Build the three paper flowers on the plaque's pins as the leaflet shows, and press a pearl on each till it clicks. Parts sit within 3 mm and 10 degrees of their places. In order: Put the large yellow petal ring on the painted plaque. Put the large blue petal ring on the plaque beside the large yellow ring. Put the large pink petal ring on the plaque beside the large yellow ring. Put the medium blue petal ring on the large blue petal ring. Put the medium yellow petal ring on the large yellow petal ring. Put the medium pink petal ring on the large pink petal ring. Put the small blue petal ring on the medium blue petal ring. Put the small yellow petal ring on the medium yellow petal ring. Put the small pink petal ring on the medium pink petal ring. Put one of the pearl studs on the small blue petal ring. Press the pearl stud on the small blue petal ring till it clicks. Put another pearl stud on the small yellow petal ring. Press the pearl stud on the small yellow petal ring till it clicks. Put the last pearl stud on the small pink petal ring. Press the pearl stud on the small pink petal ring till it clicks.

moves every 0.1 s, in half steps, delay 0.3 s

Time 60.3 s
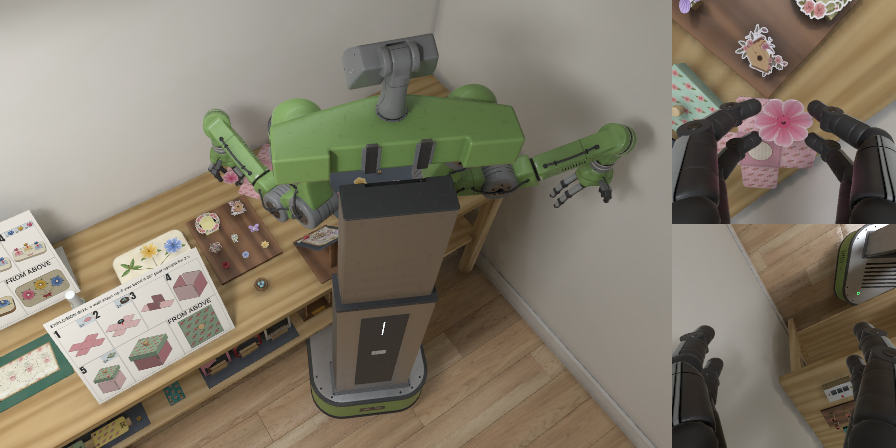C558 R678839491500600500401500487126t518426647i518574647m482574647r482426647e607804481 L407874527501600500403501525043t518529646i518471647m482469647r482530647e461832478

L415504417499496502500
L418506417499494502500
L418506417499494502500
L420504418499494502500
L419506420499494502500
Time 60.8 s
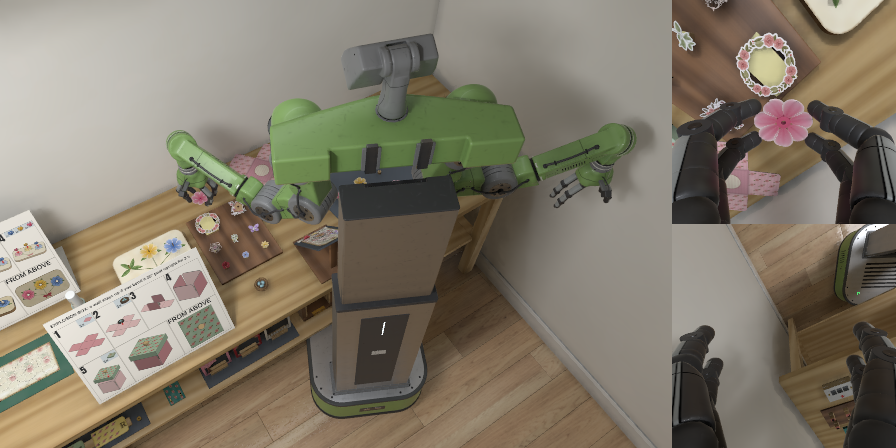C558 R678839491500600500401500487126t518426647i518574647m482574647r482426647e607804481 L385875506501600501402501520043t518529646i518471647m482469647r482530647e451830475

L419508420
L417508418499496504500
L416508420499494504500
L417510421499494502500
L418514424499494502500
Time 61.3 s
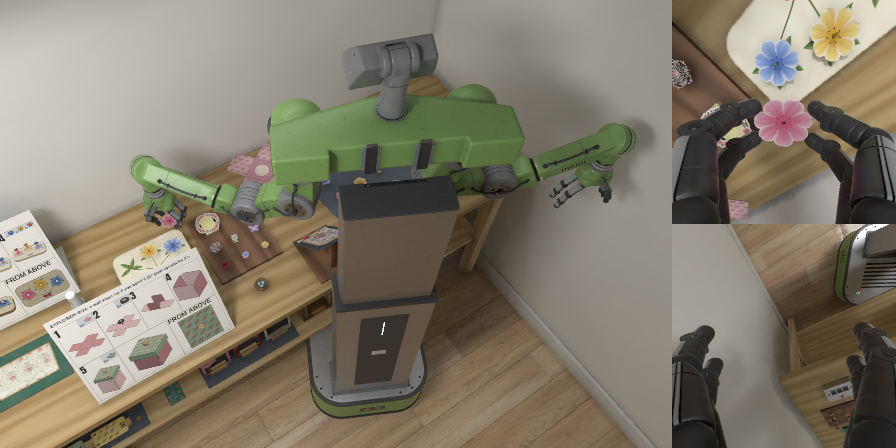C558 R678839491500600500401500487126t518426647i518574647m482574647r482426647e607804481 L364877485501600500401501515043t518529646i518471647m482469647r482530647e436826471

L421520429500494503500
L438522446
L460522464500498503500
L480514483
hold
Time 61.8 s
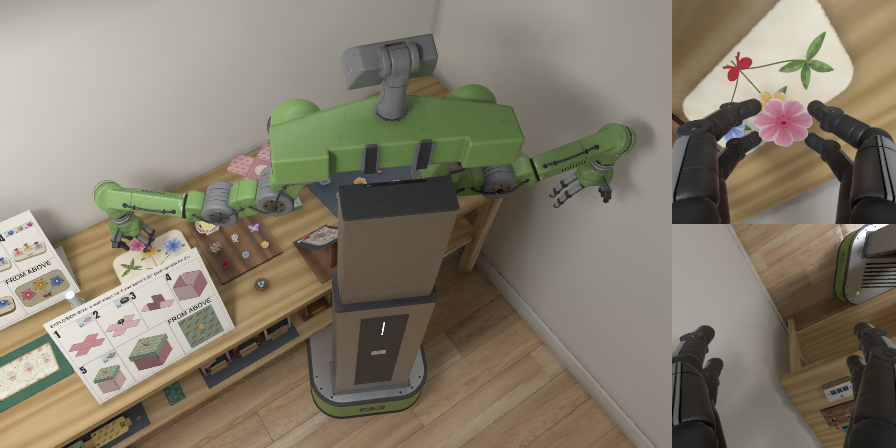C558 R677839491500600500401500487126t518426647i518574647m482574647r482426647e607804481 L343882466501600500401501510043t518529646i518471647m482469647r482530647e418817464

hold
hold
L502500501499498502500
hold
L500502490503500500500
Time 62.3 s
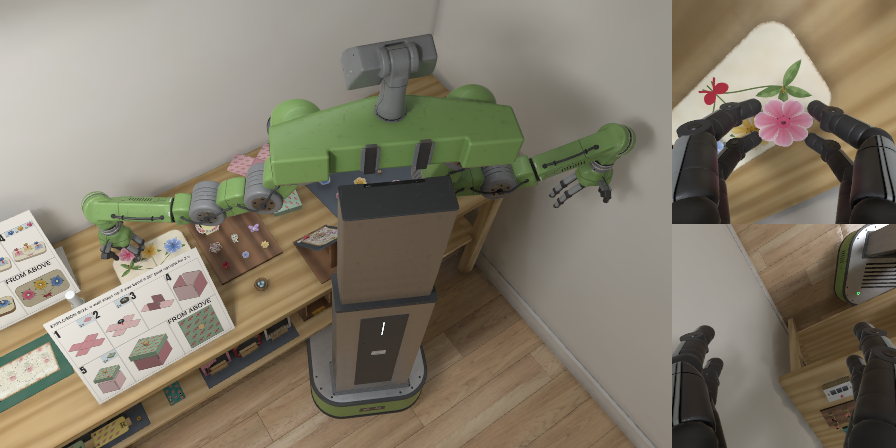C558 R678839491500600500401500487126t518426647i518574647m482574647r482426647e607804481 L339884463500600500400500510043t518529646i518471647m482469647r482530647e415815463

L499506476507500501500
L498510467510500500500
L499516470510500500500
L499514479507500501500
L500510490
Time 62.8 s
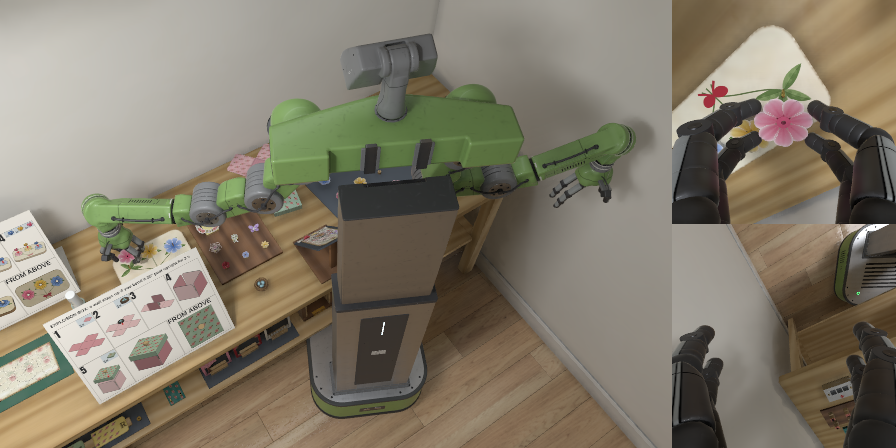C558 R677839491500600500401500487126t518426647i518574647m482574647r482426647e607804481 L338885460500600503400500509043t518529646i518471647m482469647r482530647e415815460

L501504498
L502504501
hold
L500502500
hold
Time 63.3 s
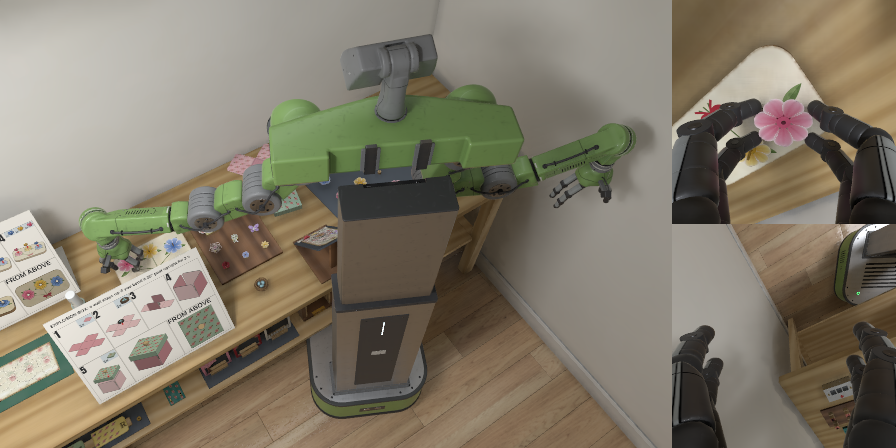C558 R677839491500600500401500487126t518426647i518574647m482574647r482426647e607804481 L338888456500600507400499509043t518529646i518471647m482469647r482530647e414815458

hold
hold
hold
L503500500
L504500501
